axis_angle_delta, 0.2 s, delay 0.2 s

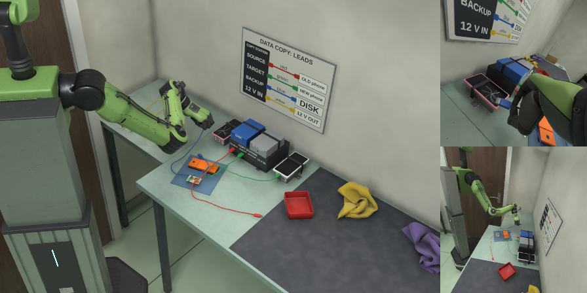R 373 -545 95, 11 -21 -97, -55 -83 12, 0, tips 17 37 106, 19 52 108, 7 44 71, -10 41 63. Base. Camera -1176 -422 1305, 76 -9 -65, -11 -99 1

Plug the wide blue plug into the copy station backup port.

position: -0.1 0.0 0.0; rotation: 0.02 0.01 -1.00 0.5; gripper: 0.0; thumb: 0.0 0.4 -0.2; index: 0.1 -0.4 -0.2; middle: 0.0 0.0 0.0; ring: 0.0 0.0 0.0
base: 0.0 0.0 -12.3
